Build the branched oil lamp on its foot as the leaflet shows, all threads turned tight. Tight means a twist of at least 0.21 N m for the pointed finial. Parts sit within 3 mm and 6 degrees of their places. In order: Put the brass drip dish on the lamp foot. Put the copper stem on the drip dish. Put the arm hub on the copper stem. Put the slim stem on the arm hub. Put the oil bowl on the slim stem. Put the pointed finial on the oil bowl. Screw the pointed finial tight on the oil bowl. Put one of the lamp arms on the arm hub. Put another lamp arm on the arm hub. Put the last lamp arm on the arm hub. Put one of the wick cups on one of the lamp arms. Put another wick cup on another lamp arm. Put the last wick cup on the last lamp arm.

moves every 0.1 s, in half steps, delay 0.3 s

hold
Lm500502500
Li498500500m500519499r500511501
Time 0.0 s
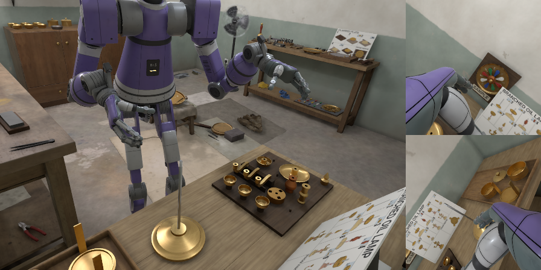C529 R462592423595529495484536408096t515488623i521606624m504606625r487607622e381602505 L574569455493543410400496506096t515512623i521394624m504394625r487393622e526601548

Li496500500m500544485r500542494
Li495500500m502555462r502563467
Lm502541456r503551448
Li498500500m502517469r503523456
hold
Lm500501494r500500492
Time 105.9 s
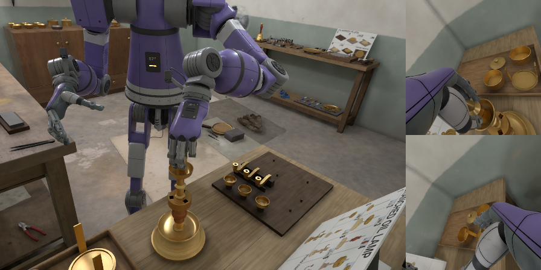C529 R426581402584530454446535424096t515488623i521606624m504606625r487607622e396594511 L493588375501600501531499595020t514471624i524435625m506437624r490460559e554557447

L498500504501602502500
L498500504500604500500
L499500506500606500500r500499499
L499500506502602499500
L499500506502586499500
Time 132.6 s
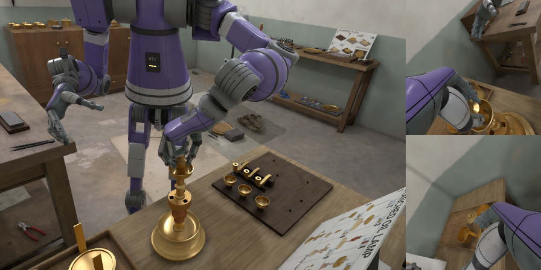C529 R426581402584530454446535424096t515488623i521606624m504606625r487607622e396594510 L492589376500600500600500508018t519470624i524439625m505437625r490459559e553543437

L500500500502548499500t495474490i498515495m500511495
L500500500499526498500t494472488m500512494e474484484
Lt492473489
hold
hold
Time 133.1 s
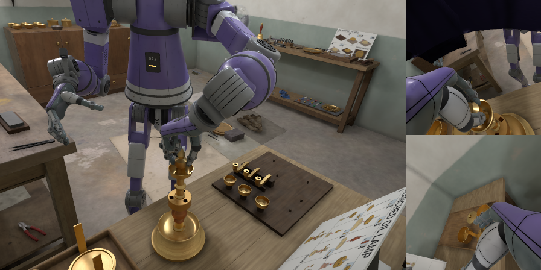C529 R426581402584530454446535424096t515488623i521606624m504606625r487607622e396594510 L492589376499600500583501444015t522469624i524441625m505438624r490457556e537540426

Lt496484495i498507498m501507497
Lt499497500i500501500m500501500
Lt500501500i500499500m500499500
Lt499501500i500499500m500498500
L500500500t499501500i500498500m500498500
Lt499502500i500497500m500498500
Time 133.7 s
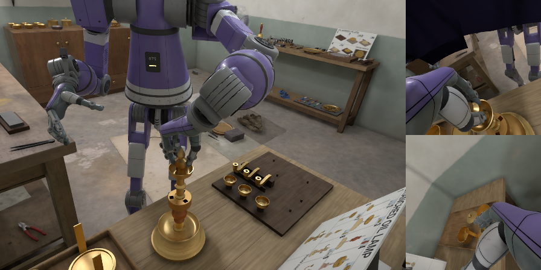C529 R426581402584529454446535424096t515488623i521606624m504606625r487607622e396593511 L492589376500600500581500442016t523469624i524440625m505438625r490457556e536539426

Lt497507500i500490500m500492500r500501503
Lt493509500i500490500m501492500r500501505
Lt493507500i499493500m501495500r500501506
Lt495502500i499497500r500501506
Lr500501505
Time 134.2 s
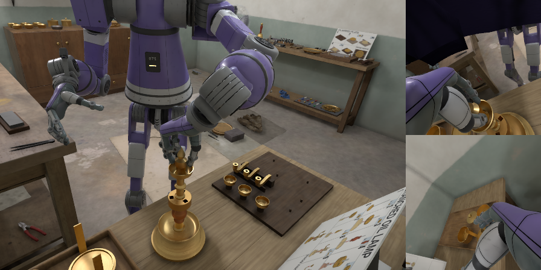C529 R426581402584529454446535424096t515488623i521606624m504606625r487607622e396593511 L492589376500600500581500441025t522474624i524435625m505433625r490458556e536539426

hold
hold
L500500500500496500500t500498500i500501500r500500501
L500500500500492500500t500494499i500503499m500502499r500500499
L500500500500492500500t500498500i500501500m500501500r500500501
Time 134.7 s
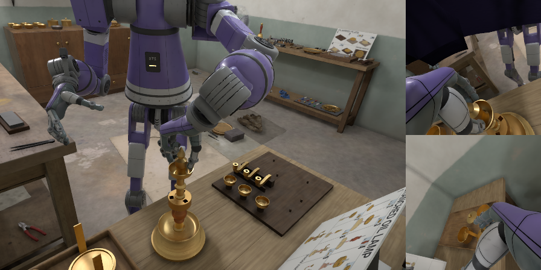C529 R426581402584529454446535424096t515488623i521606624m504606625r487607622e396593511 L492589376500600500581500441036t515479624i524428625m506428625r490460565e536539426

L500500500500488500500t500501500
L499500498500476500500r500500501
L500500500500460500500
L500500500500444500500
L502500499500434500500
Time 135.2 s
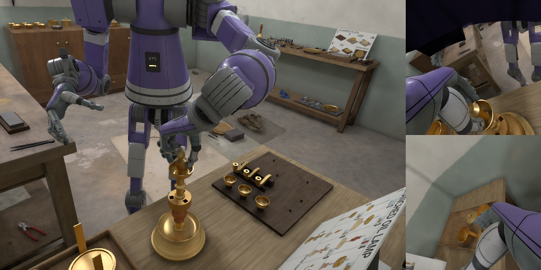C529 R426581402584529454446535424096t515488623i521606624m504606625r487607622e396593511 L492589376500600500585499447033t515476624i524429625m506429625r490460566e538540427

L500500500499440503500
L500500500499452503500e541500528
L499500498501474502500
L500500500500492500500
hold
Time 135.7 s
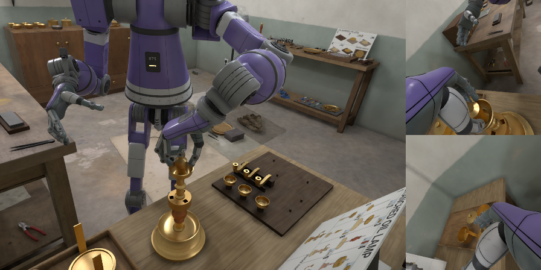C529 R426581402584529454446535424096t515488623i521606624m504606625r487607622e396593511 L492589376501600500600499495034t515478624i524429625m506429625r490460566e550543435

Lt500498500i500502500m500502500
Lt500496500i500505500m500504500
Lt500496500
Lt500496500i500505500m500504500
Lt500497500i500505500m500504500
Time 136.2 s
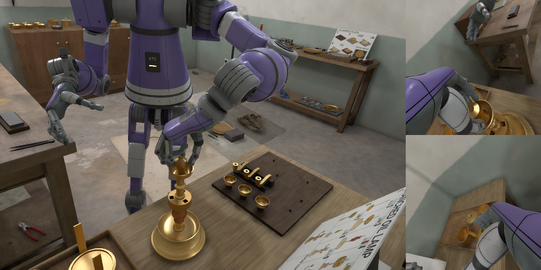C529 R426581402584529454446535424096t515488623i521606624m504606625r487607622e396594511 L492589376501600500600499507034t515478624i524429625m506429625r490460566e553542437

Lt500497500i500505500m500504500
Lt500501500i500505500m500499500
Lt499500500i500501500m501500500
Lt501488497i499505498m500505498r500500499
Lt502479494i498509497m500510497r500500497
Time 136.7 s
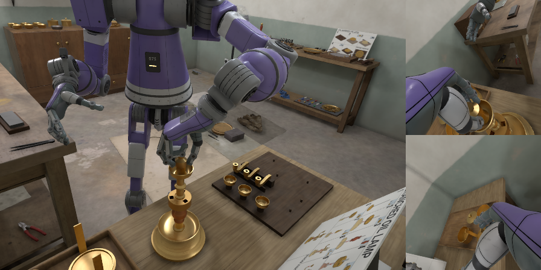C529 R426581402584529454446535424096t515488623i521606624m504606625r487607622e396594511 L492589376500600500600500507023t515473624i524436625m506435625r490460566e553542437

L500500500500502500500t501486497i499506498m500507498
L500500500500520500500t501484495i499508497m500508497r500500497
L500500500500542500500t502481494i499509497m499509496r500500497
L500500500500562500500t501480494i498510497m499510496r500500497
L500500500500574500500t500479493r500500497
L498500501500568500500t498477492i498512496m500511496r500500497
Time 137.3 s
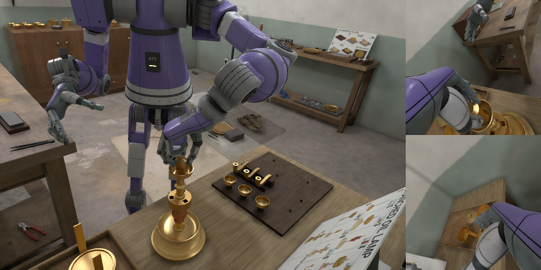C529 R426581402584529454446535424096t515488623i521606624m504606625r487607622e396594511 L492589376500600500600500500019t516471624i524439625m507436625r490460563e552542436

L498500501502554499500t496475490i498515494m500511495
L500500500501532497500t494474489m500511495r500499498
L500500500499512498500t492474489r500499498
Lt491475490
hold
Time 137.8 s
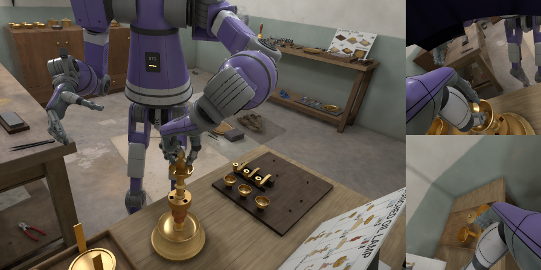C529 R426581402584530454446535424096t515488623i521606624m504606625r487607622e396594511 L492589376500600500584501446015t522469624i523439625m505438624r490460558e537540427

Lt493481493i498510496m501508496r500499499
Lt497493498i499503499m500503499r500499500
Lt500501500i500499500m500499500r500500501
Lt500501500i500499500m500499500r500501501
Lt499502500i500499500m500498500
Lt499502500i500498500m500498500
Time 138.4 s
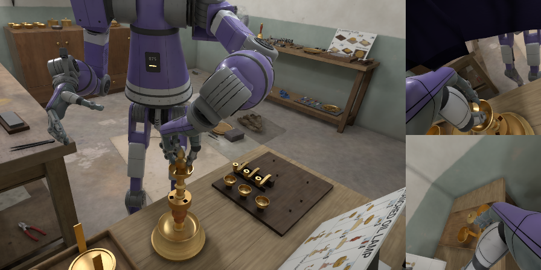C529 R426581402584529454446535424096t515488623i521606624m504606625r487607622e396594511 L492589376500600500581500442016t523469624i523439625m504438624r490458556e536540426

Lt498506500i500493500m500494500r500500501
Lt494508500i500489500m501492500r500501505
Lt493507501i500492501m502494501r500501506
Lt495503501r500501506
Lt497501500r500500504
hold
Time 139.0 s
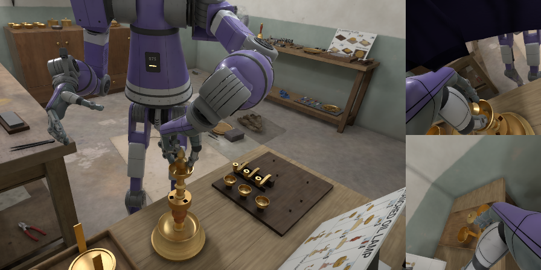C529 R426581402584529454446535424096t515488623i521606624m504606625r487607622e396594511 L492589376500600500581500441030t521476624i524432625m504431624r490459559e536540426

Li500500499
Lt499500500r500500501
hold
Lt500499500i500501500
L500500500500496500500t500496500i500502500m500502500
L500500500500492500500t500499500i500501500m500501500
L500500500500490500500t500495499i500501500m500503499
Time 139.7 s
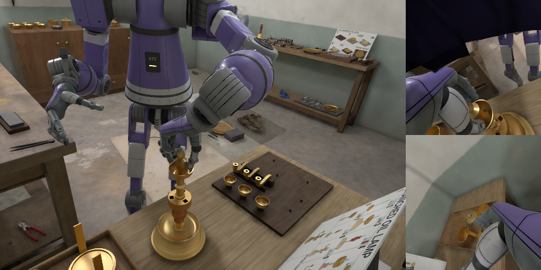C529 R426581402584529454446535424096t515488623i521606624m504606625r487607622e396594511 L492589376500600500581500441036t515479624i524428625m506428625r490460566e536540426

L499500498500486500500t500501500i500499500m500499500
L499500498500470500500
L500500500500452500500e548506528
L500500500500444500500
L500500500499446503500
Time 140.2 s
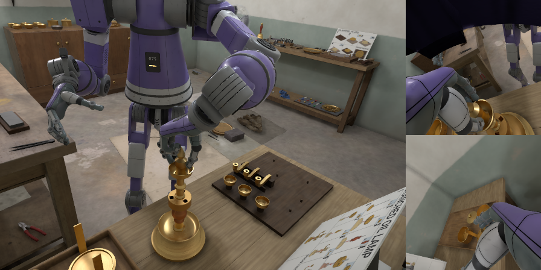C529 R426581402584529454446535424096t515488623i521606624m504606625r487607622e396594511 L492589376501600500587499451032t515476624i524429625m506430625r490460566e538540427

L500500500499464503500i500501500
L500498500
hold
Lt500498500i500502500m500503500
Lt500496500i500504500m500505500
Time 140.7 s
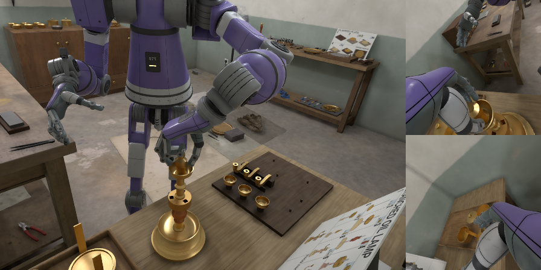C529 R426581402584529454446535424096t515488623i521606624m504606625r487607622e396593511 L492588376500600500599500490034t515477624i524429625m506429625r490460566e549542434

hold
Lt500496500i500504500m500505500
Lt500497500i500504500m500505500
Lt500500501i500504500m500505500
Lt500502500i500504500m500501500
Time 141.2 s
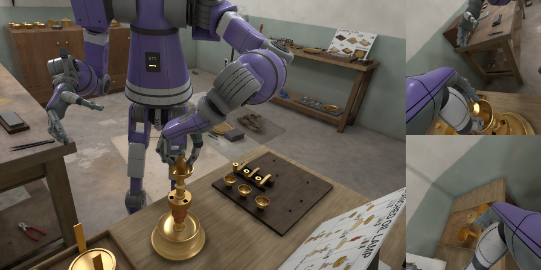C529 R426581402584529454446535424096t515488623i521606624m504606625r487607622e396594511 L492589376500600500599500490026t515474624i524433625m506433625r490460566e549542434

Li500504501
Li500504500m500499499
Li500505500
Lt500493499i499504499m500504499
Lt501481495i498509497m500510497r500500497
Lt502473491i498513494m499513495
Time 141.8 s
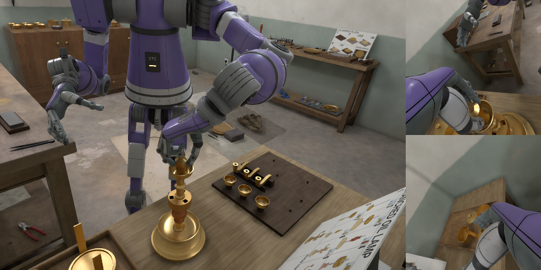C529 R426581402584529454446535424096t515488623i521606624m504606625r487607622e396594511 L492589376500600500599500490023t515475624i524439626m506435625r490460566e549542434

Lt502479494i498511496m499510496r500500497
L500500500500502500500t502479494i498511496m499511496r500500497
L500500500500514500500r500500497
L500500500500526500500r500500497
L500500500500530500500
L500500500502530499500t500479493r500499497
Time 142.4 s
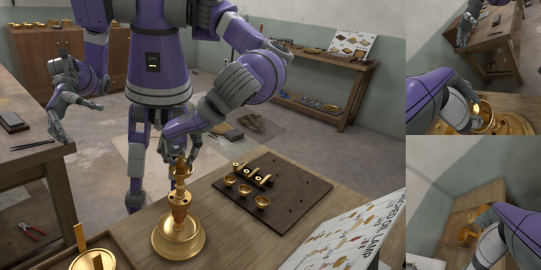C529 R426581402584529454446535424096t515488623i521606624m504606625r487607622e396594511 L492589376500600500599500489018t515472624i524440625m506437625r490460562e549542434

L500500500502518499500t499478493i498512496
L500500500500506500500t498475491i498514495m500511495
L501500502t497472489i497515494m500512494r500499498
Lt497471488i497516493m500513494
Lr499499499
